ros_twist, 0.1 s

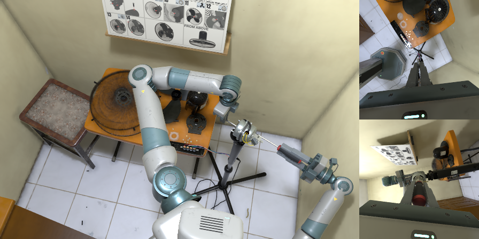R 563 177 981, -38 92 0, -32 -13 -94, 29. L 440 420 987, 0 0 -100, 92 38 0, 7. Base. Camera -14 -29 2259, 21 39 -90, 85 -52 -3

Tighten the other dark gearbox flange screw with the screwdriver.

right_twist: {linear: {x: 0.000, y: 0.000, z: 0.000}, angular: {x: 0.71, y: -1.81, z: 0.02}}
right_gripper: {position: 0.019}
left_twist: {linear: {x: 0.000, y: 0.000, z: 0.000}, angular: {x: 0.00, y: 0.00, z: 0.00}}
left_gripper: {position: 0.000}
cmd_vel: {linear: {x: 0.000, y: 0.000}, angular: {z: 0.00}}
